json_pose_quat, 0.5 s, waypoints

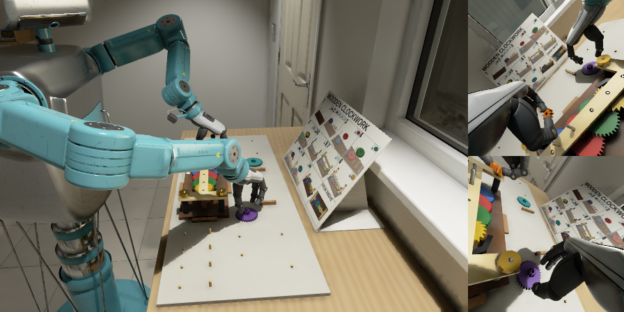R 559 -156 58, 0 0 -100, 76 64 0, 37, tips 15 21 124, 24 73 125, 6 72 125. L 471 46 114, 0 0 -100, -99 11 0, 5, tips 18 -32 106, 18 -60 108, 6 -45 63. Base. Camera 480 -863 564, 5 89 -45, 100 -6 -1
{"right": {"position": [0.559, -0.156, 0.058], "rotation": [0.001, -0.422, -0.907, 0.000], "gripper": 0.037, "thumb": [0.015, 0.021, 0.124], "index": [0.024, 0.073, 0.125], "middle": [0.006, 0.072, 0.125]}, "left": {"position": [0.471, 0.046, 0.114], "rotation": [0.002, -0.668, 0.744, 0.001], "gripper": 0.005, "thumb": [0.018, -0.032, 0.106], "index": [0.018, -0.060, 0.108], "middle": [0.006, -0.045, 0.063]}, "base": [0.000, 0.000, 0.000]}

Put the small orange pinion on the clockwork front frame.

{"right": {"position": [0.560, -0.156, 0.058], "thumb": [0.014, 0.020, 0.124], "index": [0.024, 0.072, 0.125]}, "left": {"position": [0.442, 0.030, 0.109], "rotation": [-0.002, -0.708, 0.706, 0.001], "gripper": 0.000, "thumb": [0.018, -0.036, 0.104], "index": [0.019, -0.054, 0.105]}}
